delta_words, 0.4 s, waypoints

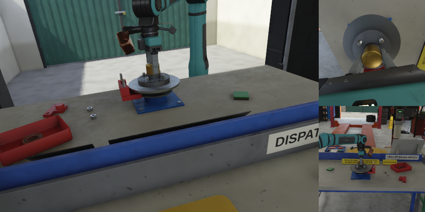R -44 236 852, 0 100 0, 35 0 -94, 50. Camera 371, -3 42 91, 100 8 0

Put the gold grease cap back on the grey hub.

R right 1 down 18 away 1 tipaway 0 close 10
